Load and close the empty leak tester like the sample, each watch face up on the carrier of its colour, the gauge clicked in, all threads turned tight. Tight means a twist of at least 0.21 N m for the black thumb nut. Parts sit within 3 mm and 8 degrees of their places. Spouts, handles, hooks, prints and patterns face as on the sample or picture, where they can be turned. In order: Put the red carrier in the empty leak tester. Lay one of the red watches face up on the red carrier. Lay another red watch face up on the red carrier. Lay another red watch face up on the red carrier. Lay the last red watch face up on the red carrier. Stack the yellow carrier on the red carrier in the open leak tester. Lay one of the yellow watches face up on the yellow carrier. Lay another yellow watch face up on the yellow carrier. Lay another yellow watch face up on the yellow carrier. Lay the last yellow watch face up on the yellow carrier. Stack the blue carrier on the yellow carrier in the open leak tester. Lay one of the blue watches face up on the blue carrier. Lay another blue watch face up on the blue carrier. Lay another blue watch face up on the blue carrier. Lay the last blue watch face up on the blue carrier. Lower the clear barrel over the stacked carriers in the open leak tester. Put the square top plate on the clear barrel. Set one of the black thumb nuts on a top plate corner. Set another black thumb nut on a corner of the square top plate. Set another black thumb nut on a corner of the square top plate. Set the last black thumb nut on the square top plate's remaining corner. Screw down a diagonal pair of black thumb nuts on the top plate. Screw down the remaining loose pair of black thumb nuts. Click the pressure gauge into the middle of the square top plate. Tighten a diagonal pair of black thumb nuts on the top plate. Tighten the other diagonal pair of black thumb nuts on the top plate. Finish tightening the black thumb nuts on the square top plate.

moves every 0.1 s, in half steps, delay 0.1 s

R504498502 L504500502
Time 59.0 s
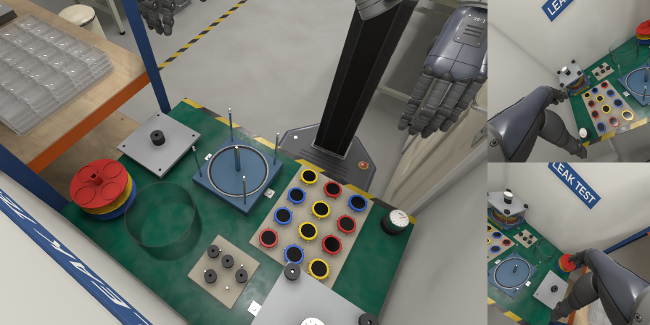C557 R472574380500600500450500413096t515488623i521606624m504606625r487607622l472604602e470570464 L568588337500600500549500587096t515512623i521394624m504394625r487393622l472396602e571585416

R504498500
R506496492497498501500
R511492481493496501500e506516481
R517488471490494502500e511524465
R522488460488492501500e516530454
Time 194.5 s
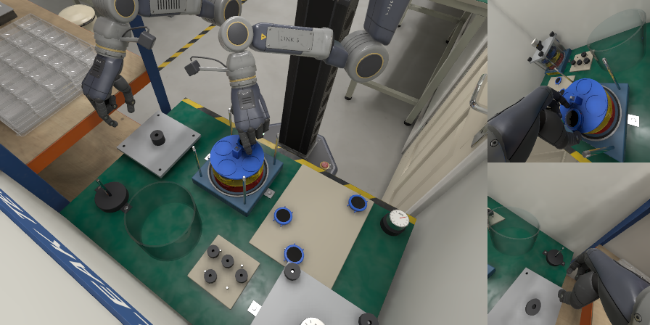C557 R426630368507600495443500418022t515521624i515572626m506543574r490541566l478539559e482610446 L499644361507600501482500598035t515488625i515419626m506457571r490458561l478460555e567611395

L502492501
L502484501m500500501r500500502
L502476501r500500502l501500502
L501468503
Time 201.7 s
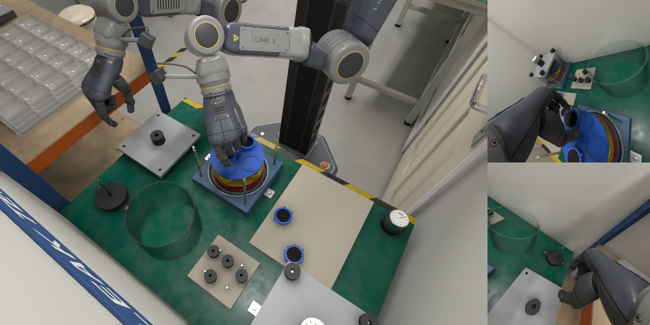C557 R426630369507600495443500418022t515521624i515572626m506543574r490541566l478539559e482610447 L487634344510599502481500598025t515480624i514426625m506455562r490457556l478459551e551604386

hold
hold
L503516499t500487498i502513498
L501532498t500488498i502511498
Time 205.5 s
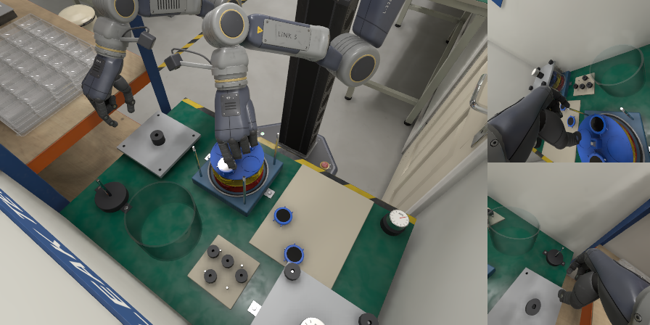C557 R426630368507600495443500418022t515521624i515572626m506543574r490541566l478539559e482610447 L493627339512599499504501600035t515488624i515418626m506457574r490460566l479461559e557606386

L536500479498536499500
L535500480498534499500
L534504482498534499500
L531508483498536499500
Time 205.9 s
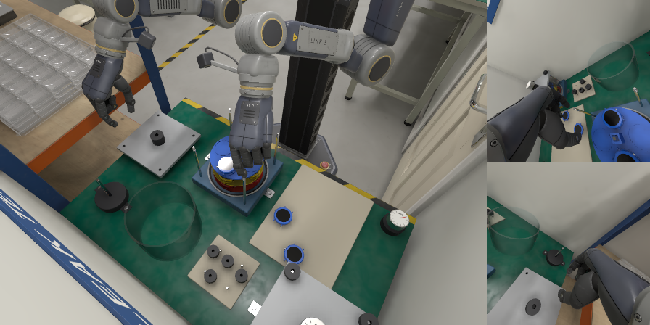C557 R426630368507600495443500418022t515521624i515572626m506543574r490541566l478539559e482610446 L501627334512599495531502595035t515488624i515418626m506457574r490460566l479461559e567610390

L530512482497536497500
L529514484497534497500
L525518487498534499500
L523524488498536499500
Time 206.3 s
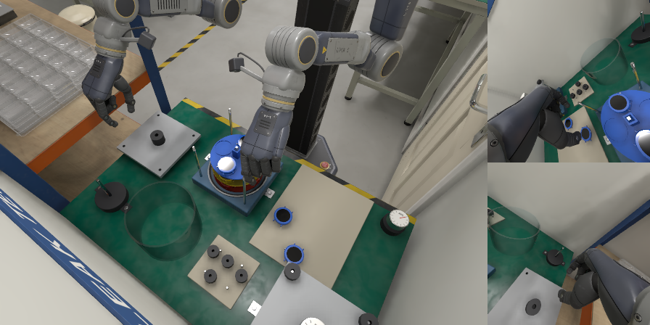C557 R426630368507600495443500418022t515521624i515572626m506543574r490541566l478539559e482610446 L507630330511599490555502584035t515488624i515418626m506457574r490460566l479461559e574612396

L520528489498536499500
L519530491498534499500
L518532493499534497500
L517534492499536497500
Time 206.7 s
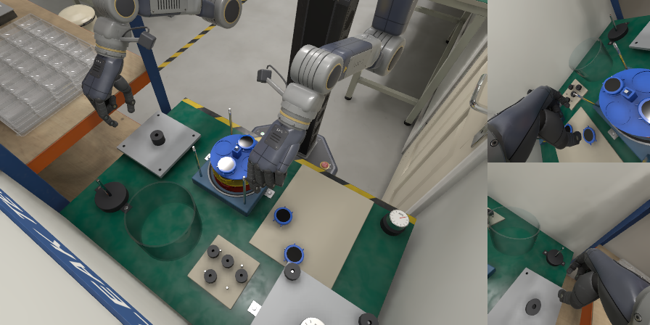C557 R426630368507600495443500418022t515521624i515572626m506543574r490541566l478539559e482610446 L511636328509599486575502566035t515488624i515418626m506457574r490460566l479461559e578613402

L517534492498536499500
L517534492496536498500
L518532493496536498500
L518532493498536499500
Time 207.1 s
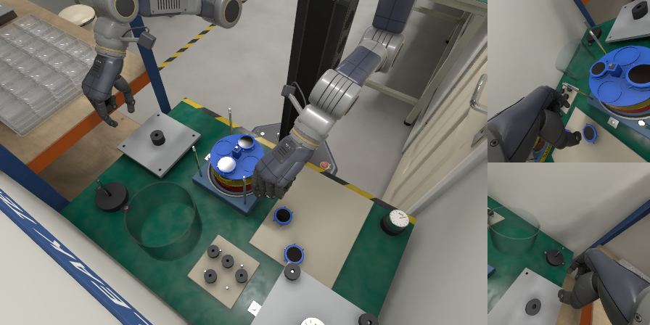C557 R426630368507600495443500418022t515521624i515572626m506543574r490541566l478539559e482610446 L514644325506598483590502544035t515488624i515418626m506457574r490460566l479461559e579613404

L517534492498534499500
L517534490499534497500
L517532490499536497500
L517532492498536499500
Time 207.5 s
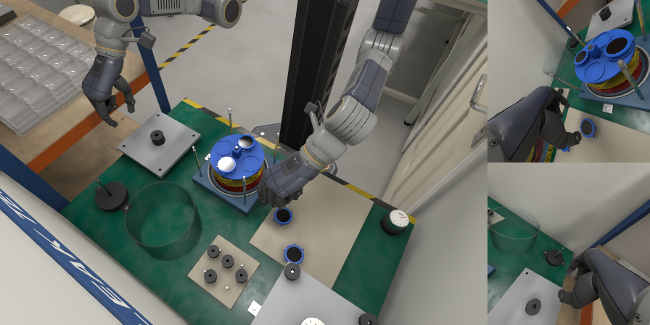C557 R426630368507600495443500418022t515521624i515572626m506543574r490541566l478539559e482610446 L518652323503598481598501518035t515488624i515418626m506457574r490460566l479461559e579613402

L514532493498530499500
L512534497498522499500
L507526499498514499500
L504514500
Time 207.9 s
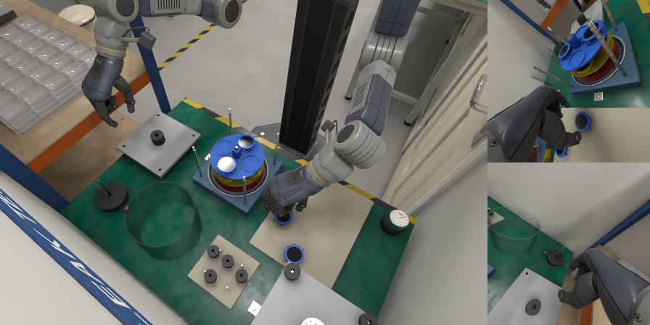C557 R426630368507600495443500418022t515521624i515572626m506543574r490541566l478539559e482610446 L521659322499598480600500498035t515488624i515418626m506457574r490460566l479461559e579613398

L502504501500502500500
hold
hold
L501508503t500498500i500503500
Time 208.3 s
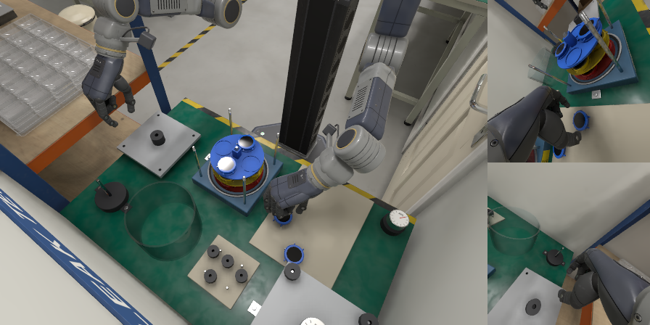C557 R426630368507600495443500418022t515521624i515572626m506543574r490541566l478539559e482610446 L521660321499598480600500496035t515488624i515418626m506457574r490460566l479461559e579613397

L503518503498500499500t500496500i500504500m500500499r500500499
L503524503t500498500i500502500m500499500r500501500
L501524503t500496500i500504500m500500499r500500499
L501520503500502500500t499500500i499500500m500500501r500500501
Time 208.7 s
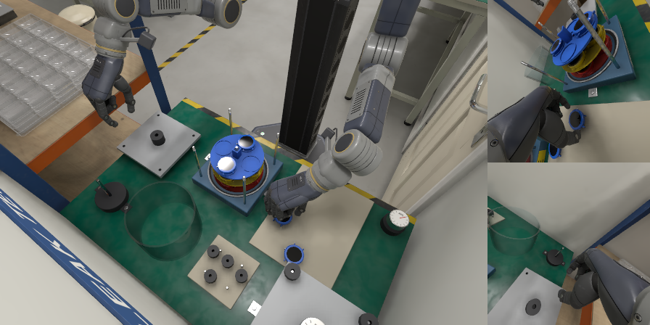C557 R426630368507600495443500418022t515521624i515572626m506543574r490541566l478539559e482610446 L521665322499598479600500496031t515485625i515421626m506456574r490460566l479461559e579613398

L502514501t500501500
L500506500500500500500i500498500
hold
hold
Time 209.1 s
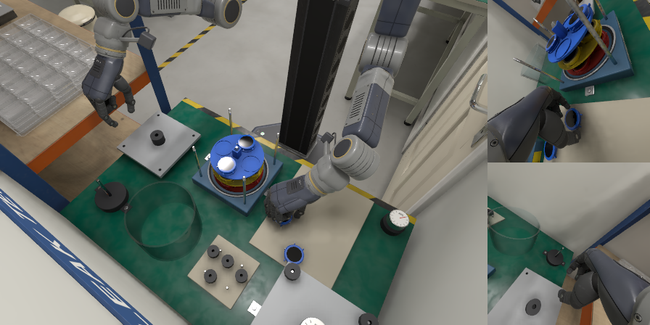C557 R426630368507600495443500418022t515521624i515572626m506543574r490541566l478539559e482610446 L521667322499598479600500496031t515486625i515421626m506456575r490460567l479461559e579613397

L501500503
Lt500495500i500504500
Li500505500
Lt500495500i500505500
Lt500499500
Lt500495499i500506499m500500499r500500499
Lt500489498i501511498m500500497r500500497l500500498
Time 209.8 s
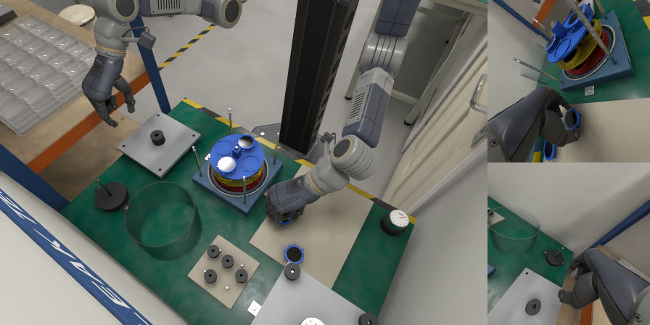C557 R426630368507600495443500418022t515521624i515572626m506543574r490541566l478539559e482610446 L521668322499598479600500496026t515482625i515425626m506456575r490460567l479461559e579613397

L501496503t501485497i502514497l501500497
L501482503m500500497r500500497
L499466502500498500500t501485497i501515497m500500497r500500497l501499498
L495446507500490500500m500500497r500500497l501500498
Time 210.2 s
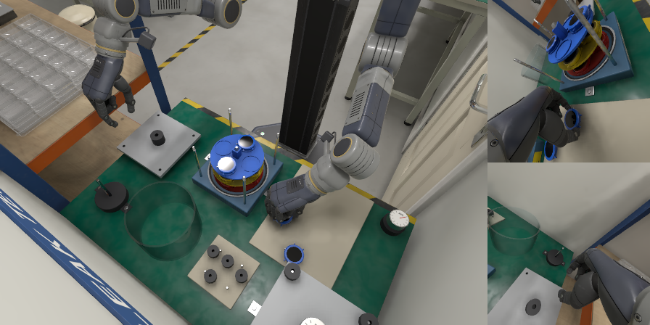C557 R426630368507600495443500418022t515521624i515572626m506543574r490541566l478539559e482610446 L521666322499598479600500496024t515480624i516426625m506456571r490460563l479461557e579613397

L492430514500480500500m500500497r500500497l500500498
L487424520500472500500
L484428521500466500500i502515497m500500497r500499497l500500498
L484430521500464500500
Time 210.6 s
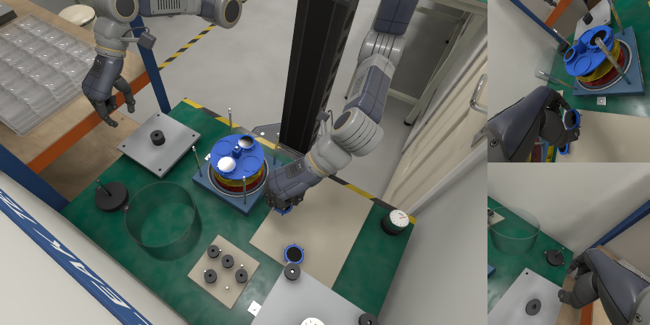C557 R426630368507600495443500418022t515521624i515572626m506543574r490541566l478539559e482610446 L519652324502598479600500509024t515480624i515426625m506456568r490460560l479460554e579613401

L483430523500464500500m500500497r500499498l500499498
L481432522500466500500
L481436524500466500500m500499498r500499498l500499499
L478444530500464500500
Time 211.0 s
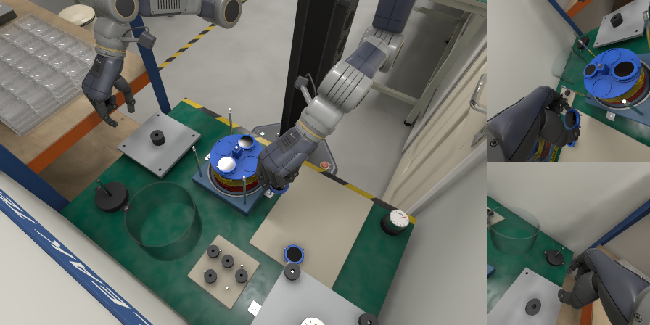C557 R426630368507600495443500418022t515521624i515572626m506543574r490541566l478539559e482610446 L515637329508598480594500535024t515480624i515426625m506456564r490459558l478460552e579613404

L473454536500464500500
L466470542500464500500r499498499l500499499
L460484550500464500500
L458498556500466500500e493498482
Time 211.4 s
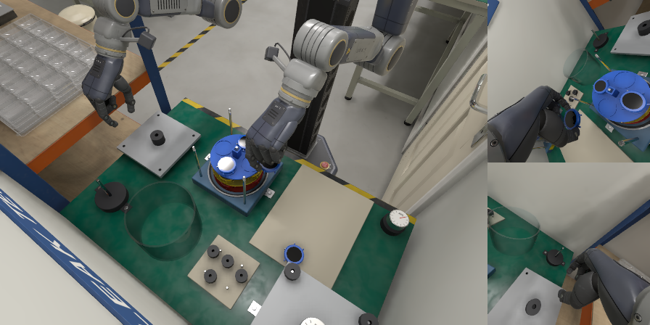C557 R426630368507600495443500418022t515521624i515572626m506543574r490541566l478539559e482610446 L510628336513598483581500559024t515480624i515426625m506455563r490458556l478459551e578613402

L461510553500468500500
L477528533502480501500
L491540516502492501500
L500530504
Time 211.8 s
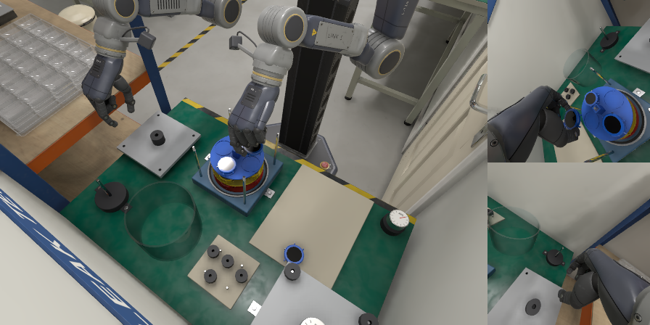C557 R426630368507600495443500418022t515521624i515572626m506543574r490541566l478539559e482610446 L502630346516598486566500575024t515480624i515426625m506455563r490457556l478458551e576613399

L502512501499500502500
hold
L502500501
hold
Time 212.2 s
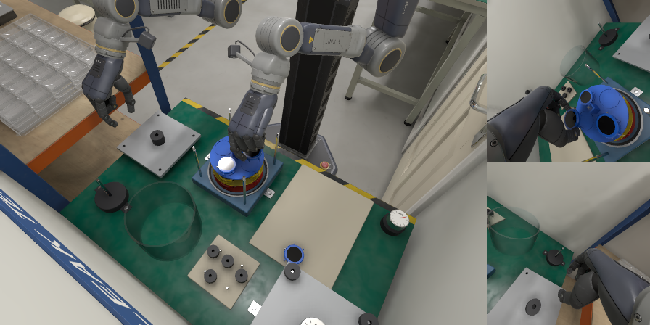C557 R426630368507600495443500418022t515521624i515572626m506543574r490541566l478539559e482610446 L501634346516598486565500576024t515480624i515426625m506455563r490457556l478458551e578613401

hold
L501512503t500488498i502513498
L498526504t500489498i502511498
L500534504t500490498
L500536504t500491499i501510499
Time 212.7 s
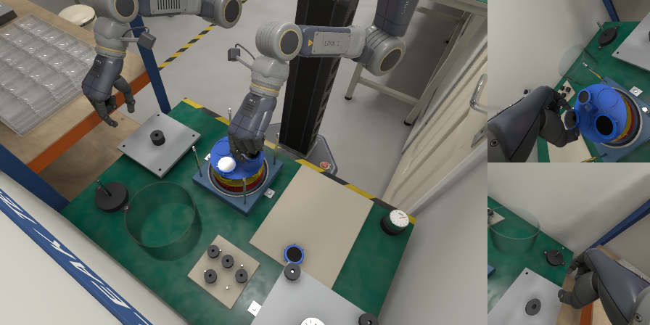C557 R426630368507600495443500418022t515521624i515572626m506543574r490541566l478539559e482610446 L501637347516598486565500576025t515481624i515426625m506455563r490457556l478458551e578613403

L501530503t500491499i500509499
L502520501t500492499
L502512501t501492499
L502506501i501508499r500500501
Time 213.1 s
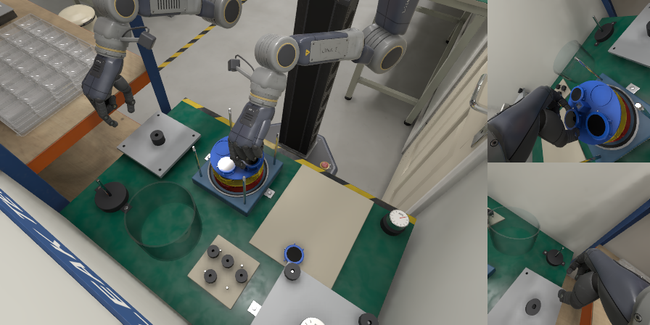C557 R426630368507600495443500418022t515521624i515572626m506543574r490541566l478539559e482610446 L501644347516598486566500576025t514481624i515426626m506455563r490457556l478458551e579613405

Ll501500501
hold
Lm500500501
hold
Lt500494499i500506499
Lt500498500i500502500m500500499
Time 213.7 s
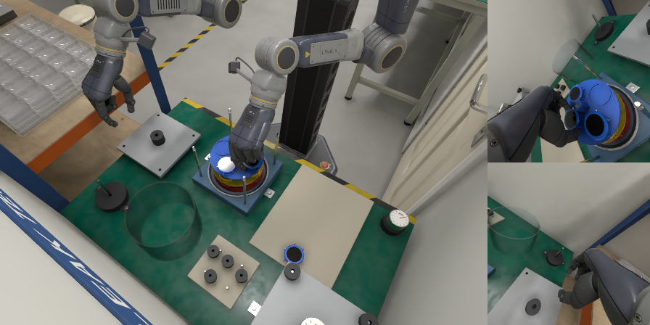C557 R426630368507600495443500418022t515521624i515572626m506543574r490541566l478539559e482610446 L501645347516598486566500576025t515481624i515426626m506455564r490457557l478458552e580613405

Lt500501500i500499500m500500499
Lt500502500i500498500
Lt500503500i500497500
Lt500504500i500496500
Lt500505500i500495500m500501505r500500503l500500502
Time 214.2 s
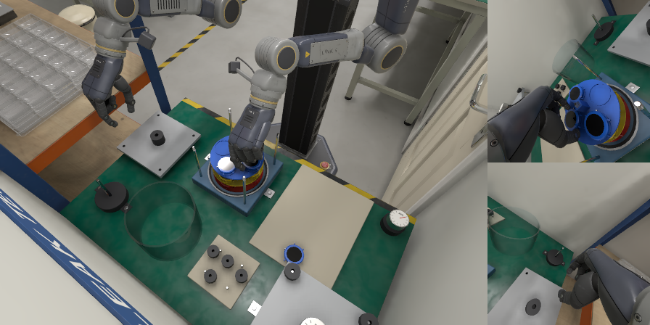C557 R426630368507600495443500418022t515521624i515572626m506543574r490541566l478539559e482610446 L501645347516598486566500576029t515483624i515423626m506455563r490457557l478458552e580613405

Lt500503500m500500506r500502506l501502505
Lm500500506r500501503l500501503
Lm500500506r500503504l501502503
L502498501m500501505r500502504l501502503
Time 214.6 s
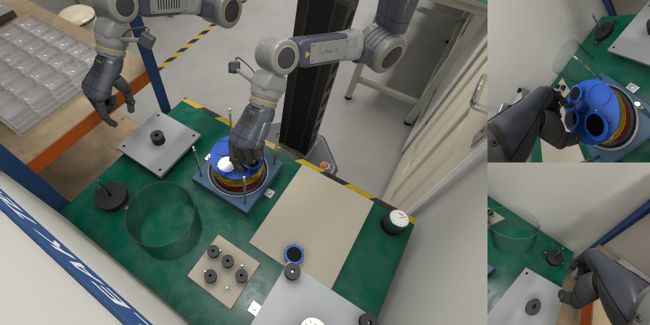C557 R426630368507600495443500418022t515521624i515572626m506543574r490541566l478539559e482610446 L501645347516598486566500576035t515488624i515419626m506456569r490458561l479460555e580613405

L502492501
L502482501l500500502
L501472503r500499501
L499464502
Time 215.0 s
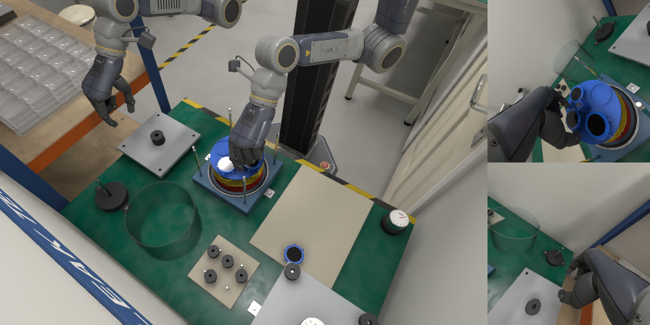C557 R426630368507600495443500418022t515521624i515572626m506543574r490541566l478539559e482610446 L501643347516598486566500576035t515488624i515419626m506457574r490460565l479462559e579613405

L500444500l500500501
L505426493500502500500
L519440467496512498500
L535466435493524495500
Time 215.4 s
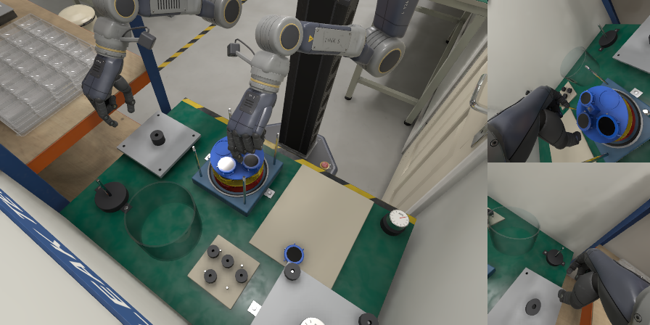C557 R426630368507600495443500418022t515521624i515572626m506543574r490541566l478539559e482610446 L501631346515598486566500575035t515488624i515419626m506457574r490459566l479461560e577613400

L544484416491532496500
L549496410491534496500
L547510414491536496500
L543520418489536495500
